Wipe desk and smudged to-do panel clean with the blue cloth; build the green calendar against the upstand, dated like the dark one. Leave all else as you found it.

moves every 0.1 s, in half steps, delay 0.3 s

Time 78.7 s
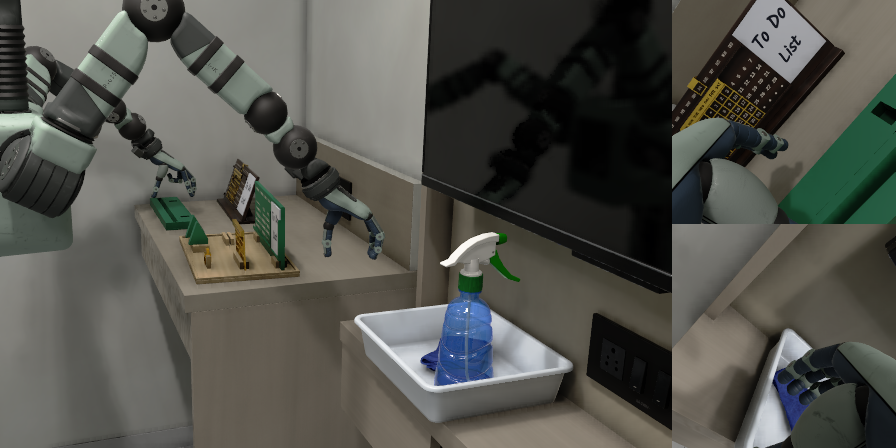C514 R508591565500600500599500514061t513503605i517576605m503576605r489576602e431496549 L394610748500600500406500465081t513511603i520414605m506410605r492466555e330526694

R503500497
L500496496
R500502496
hold
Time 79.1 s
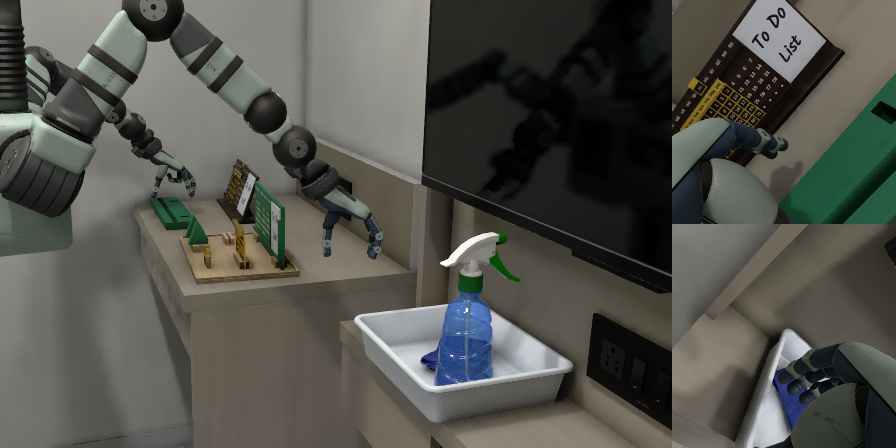C514 R508591565500600500599500514061t513503605i517576605m503576605r489576602e431496549 L394610748500600500406500465081t513511603i520414605m506410605r492466555e330526694

R498500496
hold
L498504496
L494522496501498502500
L492536497
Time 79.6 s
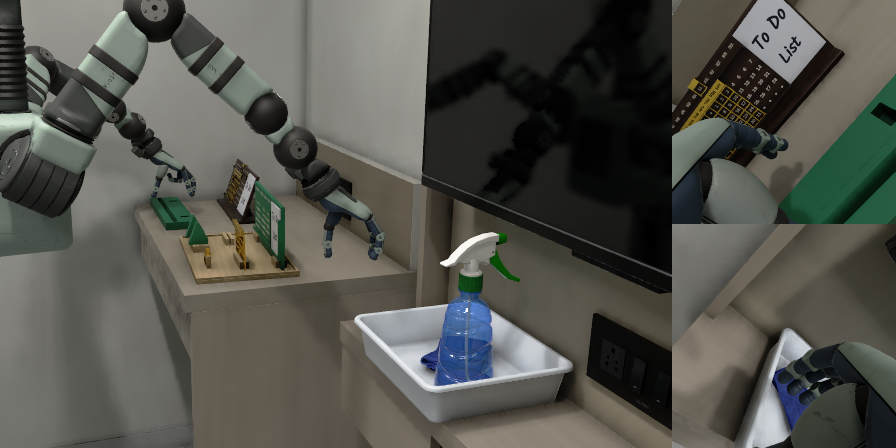C514 R509591564500600500599500514061t513503605i517576605m503576605r489576602e431496549 L394610748500600500406500465081t513511603i520414605m506410605r492466555e329526694

L494540496
L497538497502498499500
L497534497
L498524496
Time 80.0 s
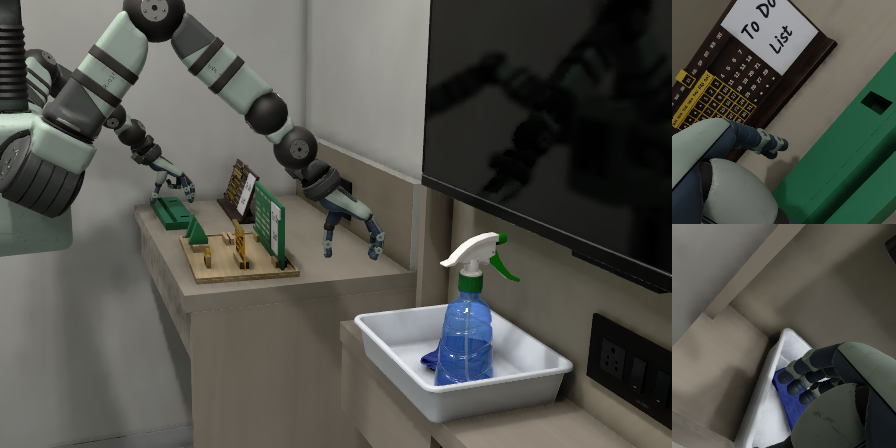C514 R509591564500600500599500514061t513503605i517576605m503576605r489576602e431496549 L393615747499600500407499464081t513511603i520414605m506410605r492466555e330528694

L498512496
hold
Li500496499
hold
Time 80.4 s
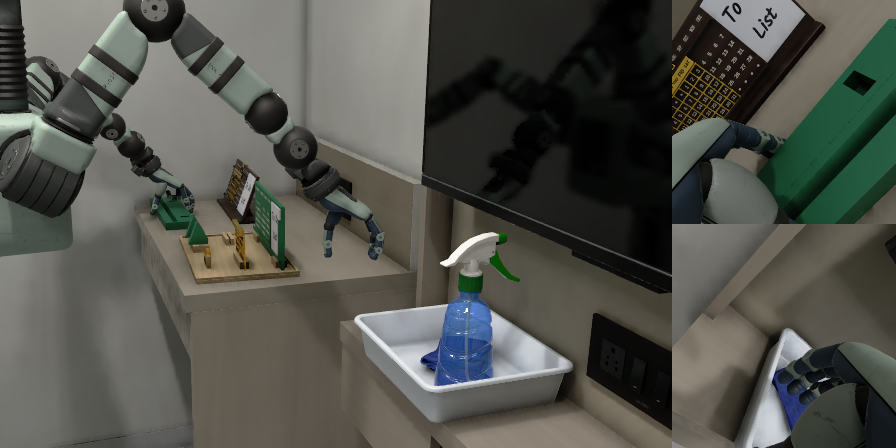C514 R509591564500600500599500514061t513503605i517576605m503576605r489576602e431496549 L393622747500600500407500464081t513511603i520414605m506410605r492466555e330532696

Lt500497501i500499500m500504500
L499496498t500495501i500500501m500506500
hold
Lt500496501m500506500
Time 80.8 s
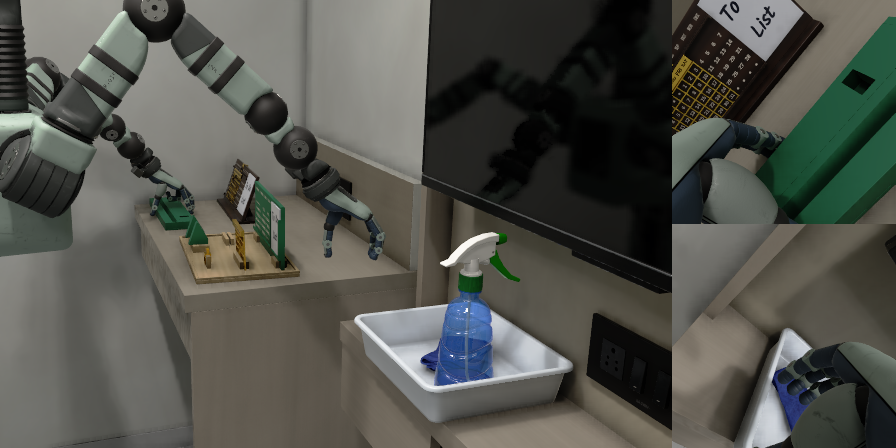C514 R509591564500600500599500514061t513503605i517576605m503576605r489576602e431496549 L393622747500600500407500464081t513511603i520411604m506410605r492466555e331532696

Lt500499501i500499500m500506501
Lm500506500
Lm500505500
Lt500495502i500505502m500501500
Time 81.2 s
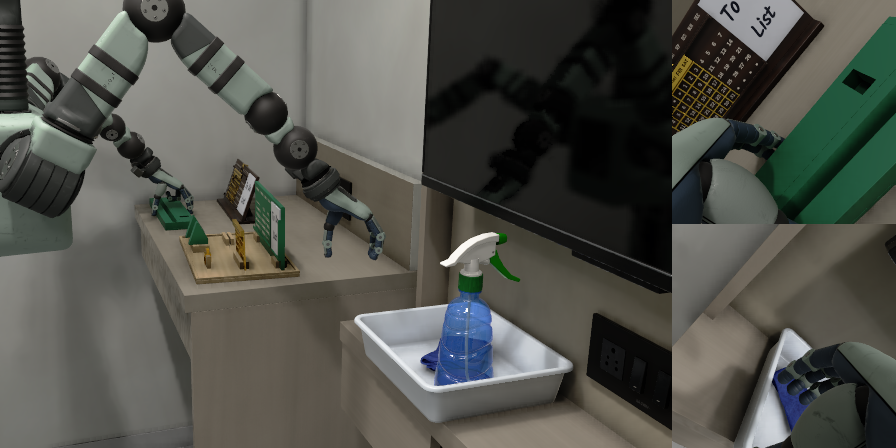C514 R509591564500600500599500514061t513503605i517576605m503576605r489576602e431496549 L393622747500600500407500464080t513507604i520412604m506417605r492466555e331532696

Lt500486503i500509502m500504500r500500498
Lt500477503i499512503m500508500
L500488496t501475503i499511502m500511499r500500497
L504466494m500513499
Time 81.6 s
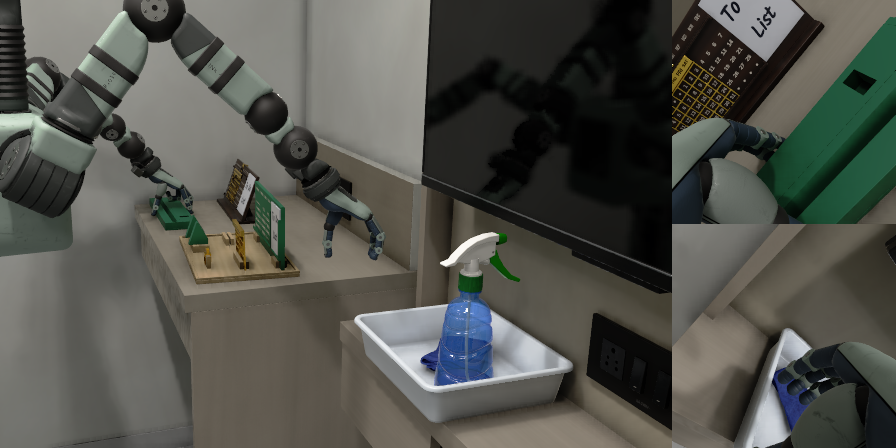C514 R509591564500600500599500514061t513503605i517576605m503576605r489576602e431496549 L393622747500600500407500464079t513508604i520413605m505420605r492466555e331532696

L518438486t500481502m500515499r500500498e499468487
L540416467r500500498e507456482
L560408452r500500498e519448479
L568408446
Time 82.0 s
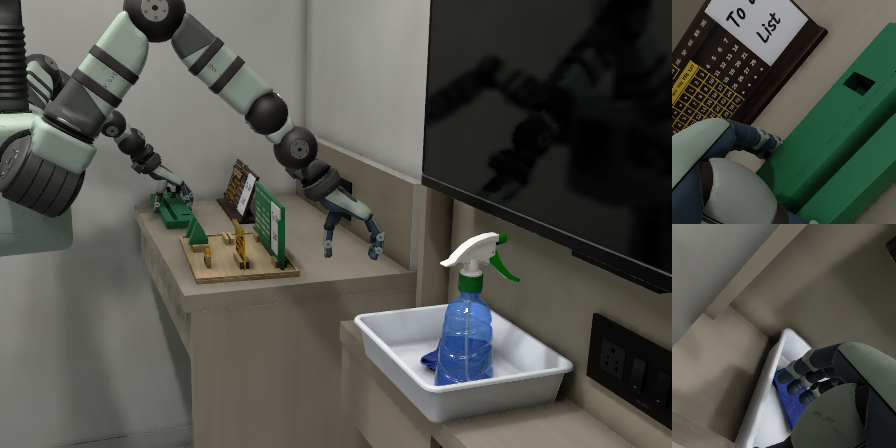C514 R509591565500600500599500514061t513503605i517576605m503576605r489576602e431496549 L393618747500600500407500464072t513502606i520417606m505419605r492466552e330531696

L571408447t500480502m500513499r500500498
L571408447
L572412445
L575418441r500499498
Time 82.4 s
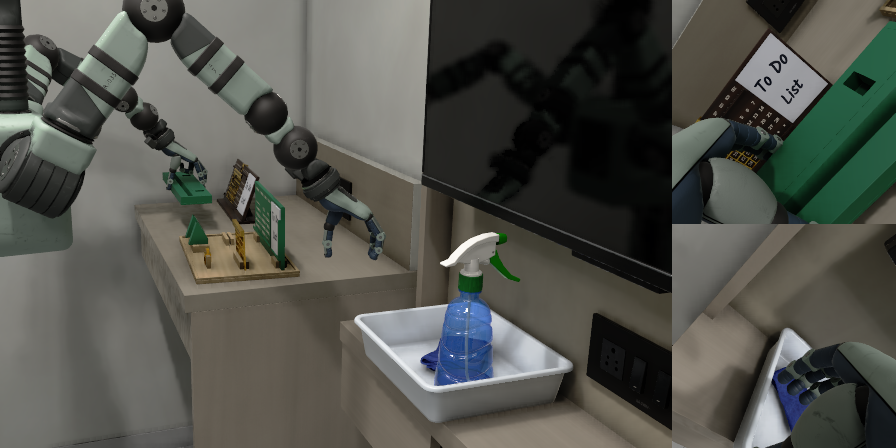C514 R509591564500600500599500514061t513503605i517576605m503576605r489576602e431496549 L406600738500600501407500464072t513503605i519418606m506419606r492466550e332520691

L581428436
L588444433
L595462428
L597480427t499480502i500508502r500499499
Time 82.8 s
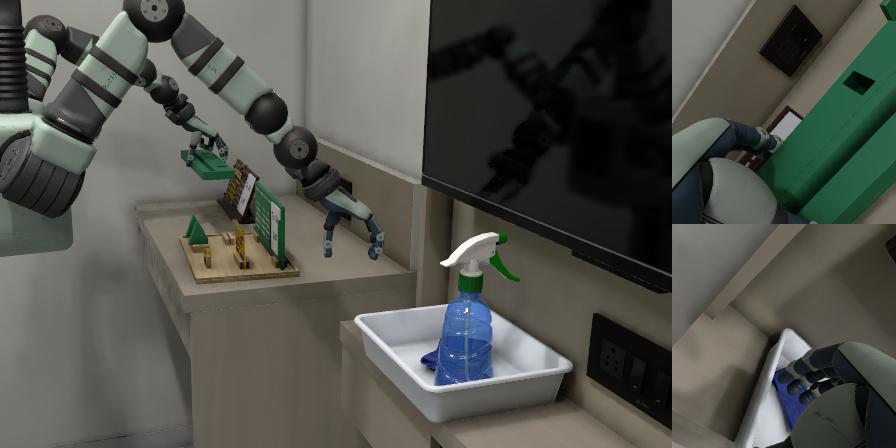C514 R509591564500600500599500514061t513503605i517576605m503576605r489576602e431496549 L421583727500600501407500464072t513503605i519418606m506419606r492465548e340509684

L598490424
L599496426
L598500424
L598510424
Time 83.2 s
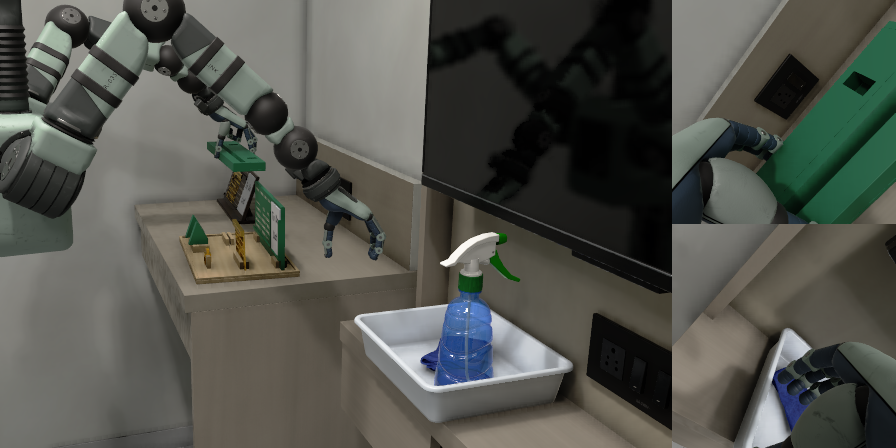C514 R509591564500600500599500514061t513503605i517576605m503576605r489576602e431496549 L442576712500600500407500464073t512503605i520417606m506419606r492464547e354504678

L595524428
L588540433
L584556437497500499500t501480502
L577572442
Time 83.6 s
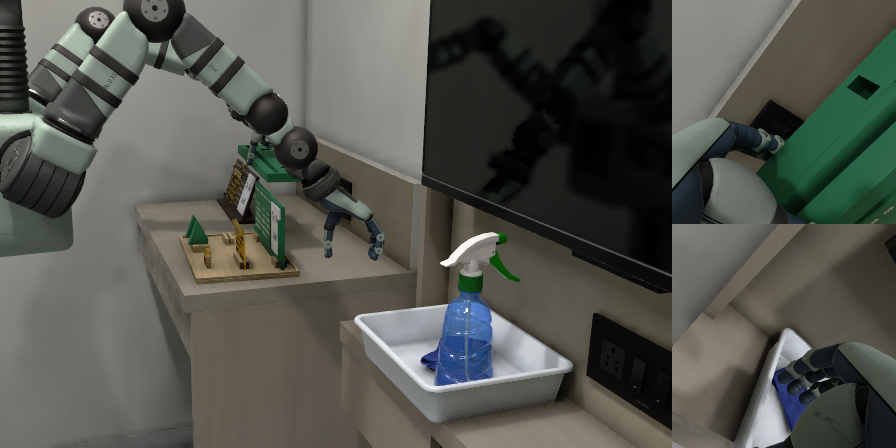C514 R509591564500600500599500514061t513503605i517576605m503576605r489576602e431496549 L463578697500600501407500464073t512503605i520417606m506419606r492464547e372505671

L571580447
L568584446
L568584446
L567584449
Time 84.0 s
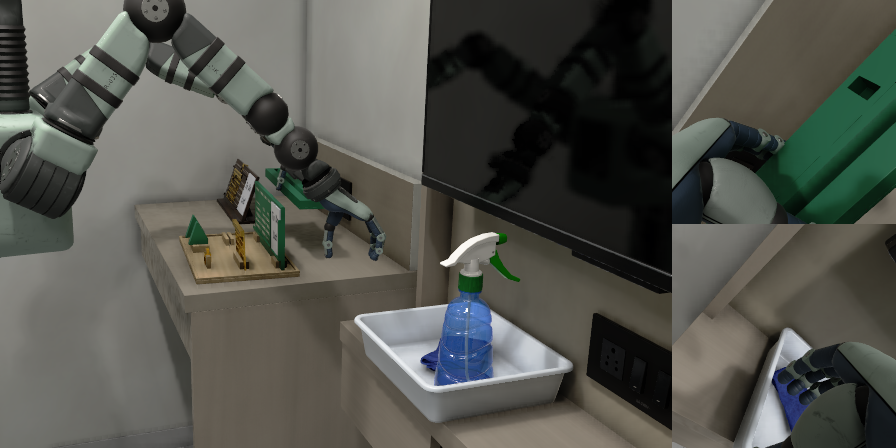C514 R509591564500600500599500514061t513503605i517576605m503576605r489576602e431496549 L480591685499600499407499464073t512503605i520417606m506419606r492464547e390514664

L559580455
L544572466t502481502m499513499
L525556478
L509540490
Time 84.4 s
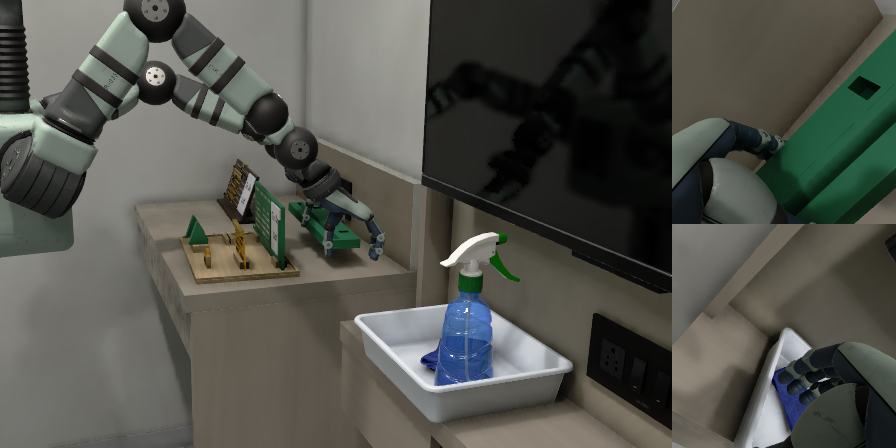C514 R509591564500600500599500514061t513503605i517576605m503576605r489576602e431496549 L495610674499600499407499464073t512503605i520417606m506419606r492464547e405531656

L499524498
hold
hold
hold
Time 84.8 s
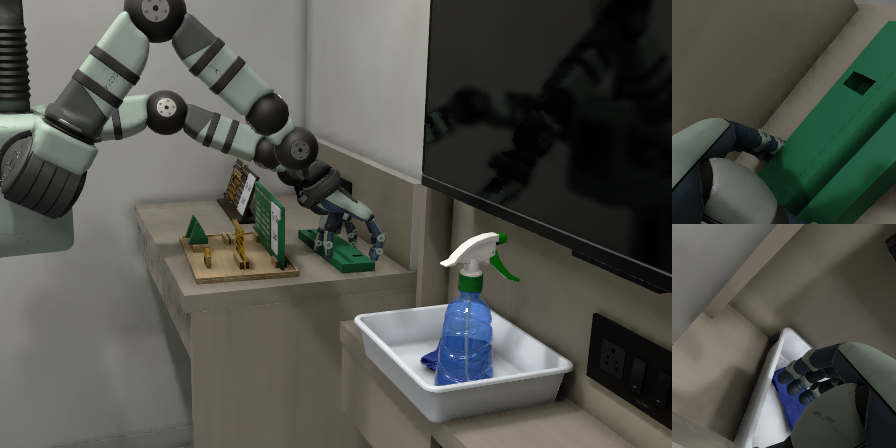C514 R509591564500600500599500514061t513503605i517576605m503576605r489576602e431496549 L501621670500600500407500464073t513504605i520417606m505420606r492464547e411545650

L498498501500500500500
hold
Lt500479502
hold
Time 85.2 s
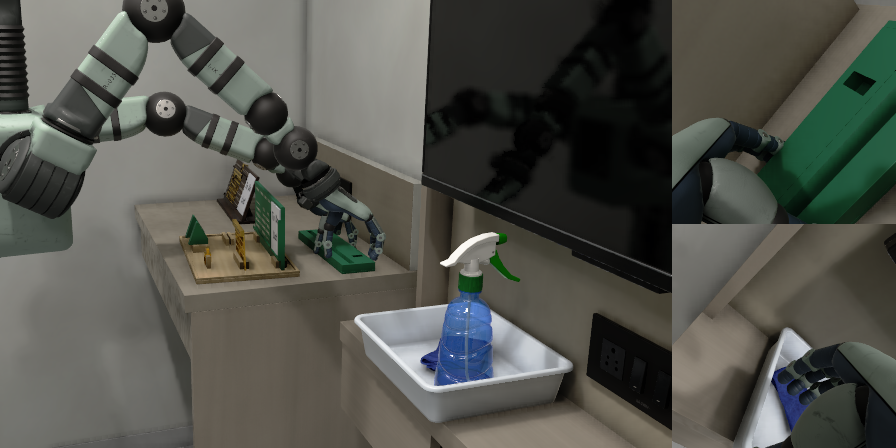C514 R509591564500600500599500514061t513503605i517576605m503576605r489576602e431496549 L501621670501600500407501464073t513504605i520418606m505421605r492464547e411546650

hold
L496496500500500500500
hold
hold
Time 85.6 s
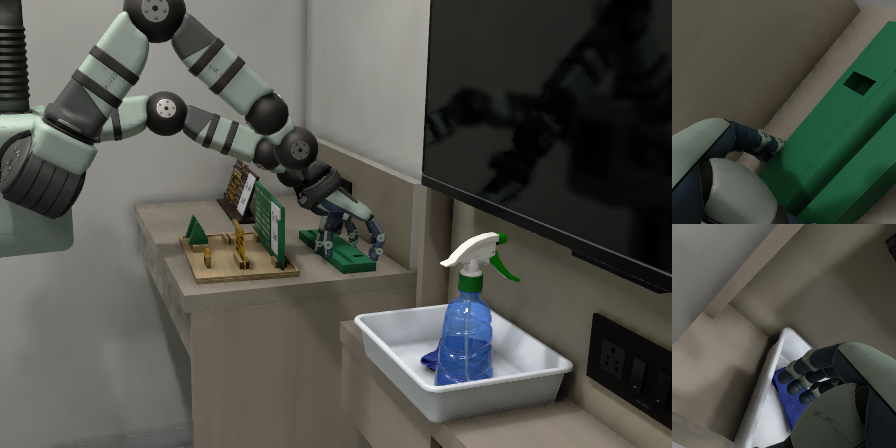C514 R509591564500600500599500514061t513503605i517576605m503576605r489576602e431496549 L501621670501600500407501464072t513504605i520418606m505421605r492464547e411546651

Lt499480502m501512499
L497498499t499483502i500507501m501510500
Lt499493501i500503501m500504500
Lt501500500i499500500m499500500
Lt501500500i500499500m499499500
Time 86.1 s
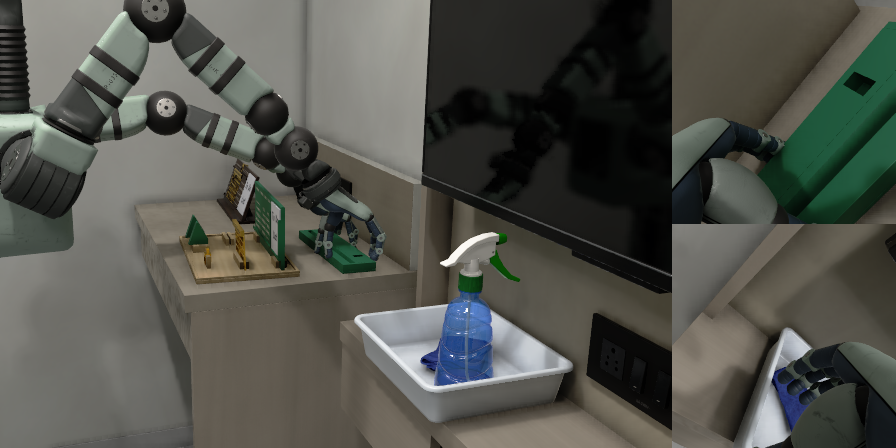C514 R509591564500600500599500514061t513503605i517576605m503576605r489576602e431496549 L501621670502600500407501464072t513504605i520418606m505420606r492464547e411546651

Lt501500500
Li500499500m500499500
Lt500501500m500497500
hold
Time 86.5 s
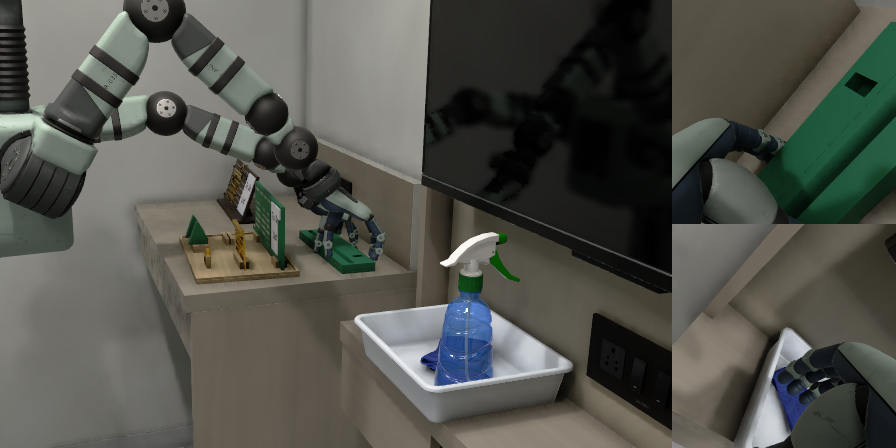C514 R509591564500600500599500514061t513503605i517576605m503576605r489576602e431496549 L501621670502600500407501464076t513506604i519417606m505419606r492464547e411546651

Lt500501500m500498500
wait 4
L494490501499500503500
L492480501
L494464501501500502500t500499500
L494456501i500499500m500499500r500501502
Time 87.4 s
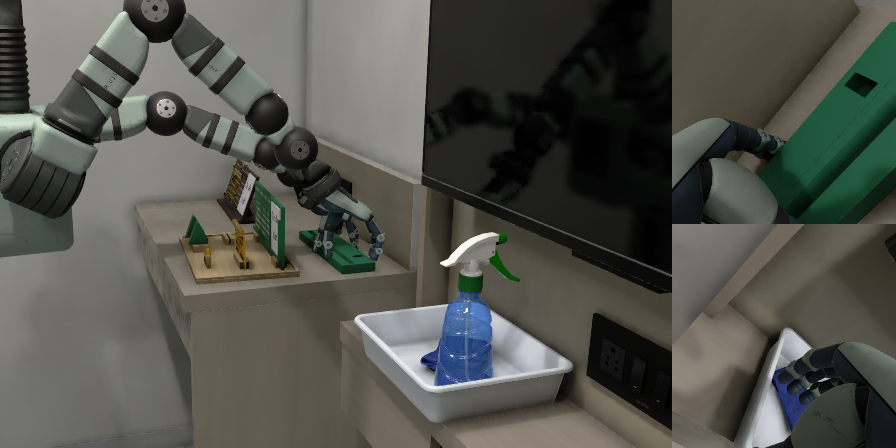C514 R509591564500600500599500514061t513503605i517576605m503576605r489576602e431496549 L501621670501600500407501464079t513508604i519416606m505416606r492464547e411546650

L496454500t500501500i500497499m500496500r500501504
L496460502i500496499r500502505
L497476499r500502505
L496490500r500501505
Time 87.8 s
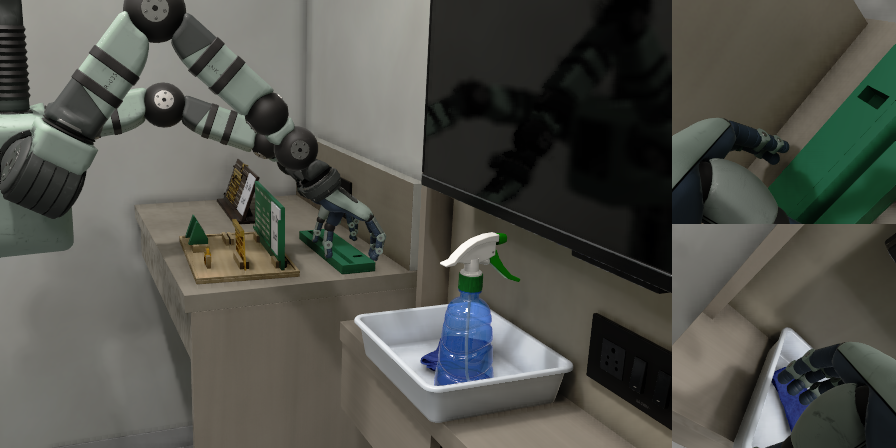C514 R509591564500600500599500514061t513503605i517576605m503576605r489576602e431496549 L501613670500600500407500464078t513507604i519416606m505416606r492465548e410541650

Lt500501500
hold
hold
Lm501499499
